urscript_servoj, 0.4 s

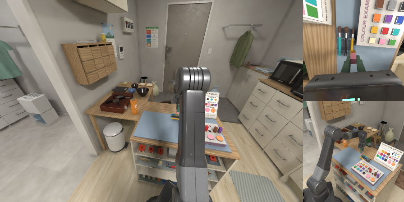R joints -34 42 64 0 74 89, 583 272 136, 0 0 -100, -82 -57 0, 17. Torso joints 335. Base. Camera -95 54 639, 69 50 -52, 58 -81 0
servoj([-0.5899, 0.7339, 1.1150, -0.0010, 1.2866, 1.5577])
rq_move(216)
set_torso([0.335])
set_base([0.000, 0.000, 0.0000])

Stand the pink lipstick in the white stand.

servoj([-0.4307, 0.6360, 1.2044, -0.0025, 1.3015, 1.4748])
rq_move(255)
set_base([0.000, 0.000, 0.0001])
